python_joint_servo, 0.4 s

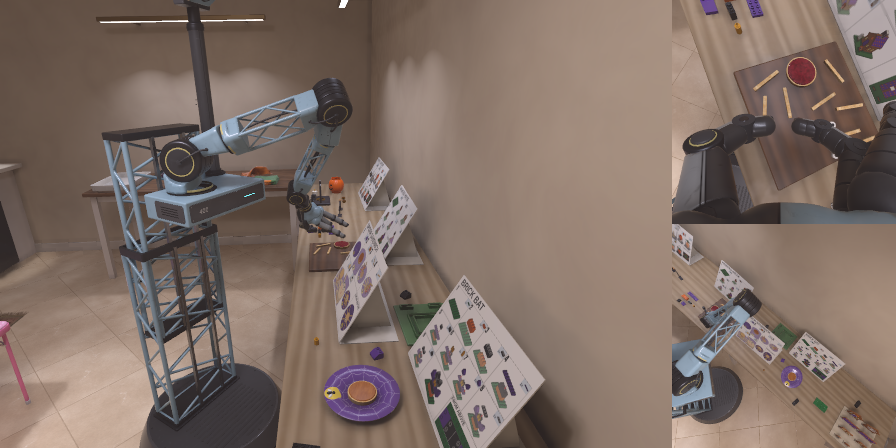R joints -30 67 42 133 18 -41 13, 188 560 140, -2 58 -81, 98 17 10, 19, tips 0 -23 158, 30 125 157, 0 20 160, -30 125 157. Torso joints 720. Base. Camera 1153 -839 792, -50 80 -34, 85 53 -2
arm.servo_j([-0.530, 1.174, 0.741, 2.322, 0.309, -0.716, 0.230])
arm.gripper.move(0.019)
arm.move_thumb(0.000, -0.023, 0.158)
arm.move_index(0.030, 0.125, 0.157)
arm.move_middle(0.000, 0.020, 0.160)
arm.move_ring(-0.030, 0.125, 0.157)
torso.move(0.720)
base.move(0.000, 0.000, 0.000)

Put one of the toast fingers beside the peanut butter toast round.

arm.servo_j([-0.635, 1.304, 0.696, 2.218, 0.276, -0.765, 0.208])
arm.move_index(0.030, 0.126, 0.157)
arm.move_ring(-0.030, 0.126, 0.157)
